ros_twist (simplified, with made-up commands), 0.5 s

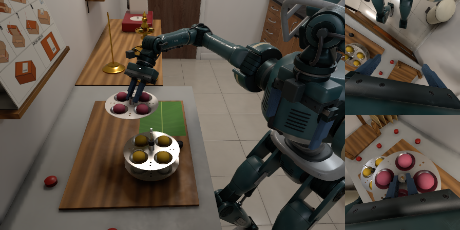R 502 -330 223, 55 39 -74, 58 -81 0, 20. L 309 170 391, 0 0 -100, 0 100 0, 110. Base. Camera 740 453 729, -37 -72 -58, -90 44 3

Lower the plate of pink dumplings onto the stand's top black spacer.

right_twist: {linear: {x: -0.012, y: 0.207, z: 0.026}, angular: {x: -0.01, y: 0.00, z: -0.02}}
right_gripper: {position: 0.000}
left_twist: {linear: {x: 0.000, y: 0.000, z: 0.000}, angular: {x: 0.00, y: 0.00, z: 0.00}}
left_gripper: {position: 0.110}
cmd_vel: {linear: {x: 0.000, y: 0.000}, angular: {z: 0.000}}
